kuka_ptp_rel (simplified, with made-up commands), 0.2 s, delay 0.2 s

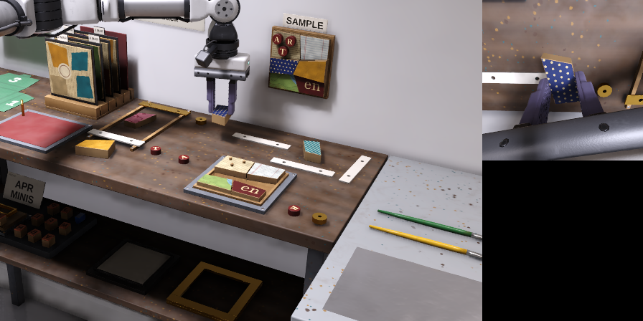R joints -23 88 88 74 92 90 107, 840 -150 73, 1 -2 -100, -37 93 -2, 33. Torso joints 623. Camera -239 -882 592, 76 48 -44, 55 -83 5

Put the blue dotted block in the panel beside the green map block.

PTP_REL {A1 0.39, A2 0.00, A3 0.33, A4 6.49, A5 0.12, A6 -0.34, A7 -24.01}
GRIP(22.6)
